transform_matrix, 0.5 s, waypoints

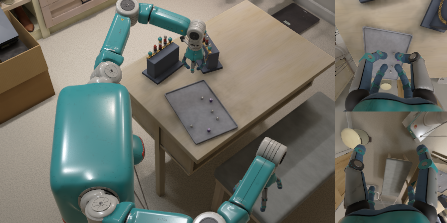R 528 -178 302, 0 0 -100, 0 100 0, 126, tips 0 -73 123, 72 0 123, 0 72 123, -72 0 123. L 407 499 172, 0 0 -100, 25 97 0, 27, tips 0 20 123, 20 0 123, 0 -20 123, -20 0 123. Base. Camera 173 -791 1514, 6 61 -79, 100 -8 1
right matrix: -1.000 0.000 -0.002 0.528 0.000 1.000 0.000 -0.178 0.002 0.000 -1.000 0.302; gripper: 0.126; thumb: 0.000 -0.073 0.123; index: 0.072 0.000 0.123; middle: 0.000 0.072 0.123; ring: -0.072 0.000 0.123
left matrix: -0.969 0.249 0.001 0.407 0.249 0.969 -0.002 0.499 -0.001 -0.002 -1.000 0.172; gripper: 0.027; thumb: 0.000 0.020 0.123; index: 0.020 0.000 0.123; middle: 0.000 -0.020 0.123; ring: -0.020 0.000 0.123
base: 0.000 0.000 0.000

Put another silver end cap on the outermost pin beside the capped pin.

right matrix: -1.000 0.000 -0.001 0.528 0.000 1.000 0.000 -0.178 0.001 0.000 -1.000 0.301
left matrix: -0.915 0.403 -0.003 0.488 0.403 0.915 -0.008 0.370 -0.001 -0.008 -1.000 0.055; index: 0.019 0.000 0.123; middle: 0.000 -0.019 0.123; ring: -0.019 0.000 0.122
